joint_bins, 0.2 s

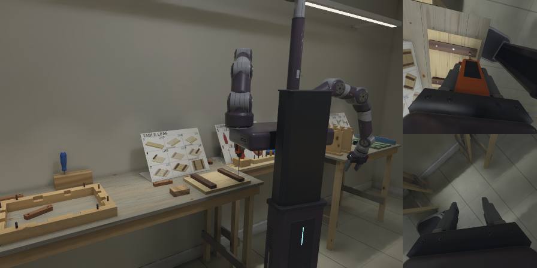R joints 93 63 30 70 69 29 38, 142 -631 896, 45 -12 -88, -26 -96 0, 55. L joints -29 26 23 125 6 5 127, 301 50 1040, 0 -1 -100, -97 -24 0, 46. Torso joints 887. Base. Camera -1053 763 1414, 92 -33 -20, -33 -94 2

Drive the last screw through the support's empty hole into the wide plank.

128 128 128 128 128 128 128 150 128 130 130 126 130 126 126 99 128 128 128 128
